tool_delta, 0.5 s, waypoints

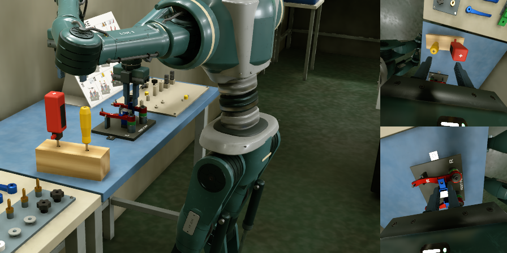R -169 652 1738, 0 100 0, 93 0 -37, 19. L -292 460 1407, 0 100 0, -93 0 37, 56. Base. Camera 734, 2 39 92, 100 -4 0

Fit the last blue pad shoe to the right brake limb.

R500500510500500500481 L500500500 B500500500
